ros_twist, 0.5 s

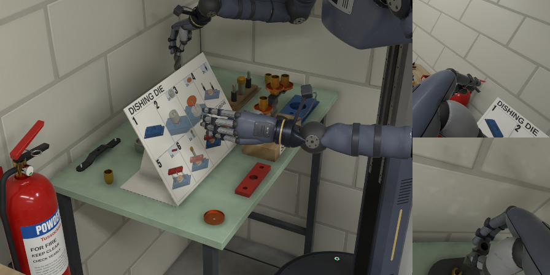R 442 -509 202, 24 2 -97, 29 -95 5, 12, tips 16 34 124, 23 59 125, 6 64 125, -10 43 56, -22 42 51. L 476 133 303, 36 -91 -18, -90 -29 -32, 96, tips 15 12 123, 21 -106 124, 4 -106 125, -13 -107 122, -28 -104 102. Base. Camera 865 1328 989, -23 -83 -51, -96 28 -2

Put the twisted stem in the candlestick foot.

right_twist: {linear: {x: 0.001, y: 0.001, z: -0.017}, angular: {x: 0.00, y: 0.00, z: 0.00}}
right_gripper: {position: 0.000}
right_thumb: {thumb_x: -0.002, thumb_y: -0.002, thumb_z: 0.000}
right_index: {index_x: 0.002, index_y: 0.002, index_z: -0.002}
right_middle: {middle_x: 0.000, middle_y: 0.000, middle_z: 0.000}
right_ring: {ring_x: 0.000, ring_y: 0.000, ring_z: 0.000}
right_little: {little_x: 0.000, little_y: 0.000, little_z: 0.000}
left_twist: {linear: {x: 0.000, y: 0.000, z: 0.000}, angular: {x: 0.00, y: 0.00, z: 0.00}}
left_gripper: {position: 0.096}
left_thumb: {thumb_x: 0.000, thumb_y: 0.000, thumb_z: 0.000}
left_index: {index_x: 0.000, index_y: 0.000, index_z: 0.000}
left_middle: {middle_x: 0.000, middle_y: 0.000, middle_z: 0.000}
left_ring: {ring_x: 0.000, ring_y: 0.000, ring_z: 0.000}
left_little: {little_x: 0.000, little_y: 0.000, little_z: 0.000}
cmd_vel: {linear: {x: 0.000, y: 0.000}, angular: {z: 0.000}}
